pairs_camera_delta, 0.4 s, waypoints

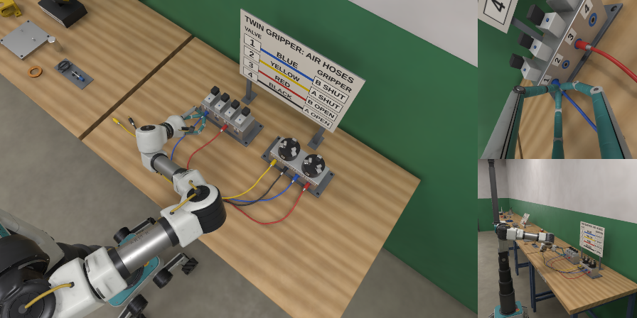R -147 -175 1221, 50 -37 78, -36 73 58, 5, tips 0 -3 197, 9 9 199, -8 8 199. Camera 1998, 1 -38 -92

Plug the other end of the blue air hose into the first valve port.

position x=-3 y=+6 z=+3 rotation rx=+0.6 ry=+0.5 rz=+0.0 grip=-5 thumb thumb_x=+0 thumb_y=+1 thumb_z=+0 index index_x=-10 index_y=-8 index_z=-3 middle middle_x=+9 middle_y=-7 middle_z=-3
